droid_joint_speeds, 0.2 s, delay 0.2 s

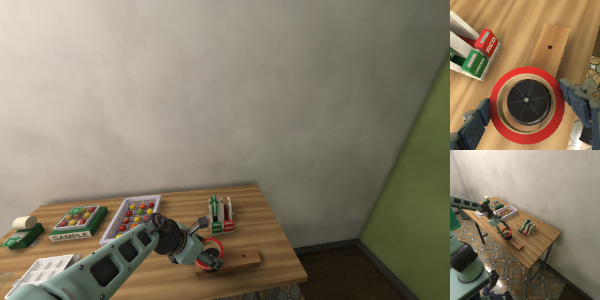R joints -108 47 -76 125 16 40 76, 390 168 949, 38 -43 -82, -76 -65 -1, 100. Torso joints 337. Base. Camera 12 130 1508, 91 -4 -41, -5 -100 0

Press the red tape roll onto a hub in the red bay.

[0.14, 0.09, 0.19, 0.01, 0.09, -0.15, 0.01, 0.36, 0.000, 0.000, 0.000, 0.00]
